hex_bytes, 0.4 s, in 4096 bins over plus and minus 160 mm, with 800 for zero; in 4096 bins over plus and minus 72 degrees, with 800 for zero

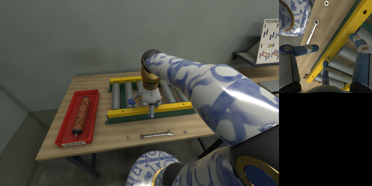R 41 433 324, -1 100 -4, -13 4 99, 91, tips 0 -28 133, 66 38 147, -49 28 146. Base. Camera 555, 0 70 71, 100 0 0

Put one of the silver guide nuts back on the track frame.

BDF5CD8557DC7EC8016EB8007B783A7FE7F180189E7A3798800800800
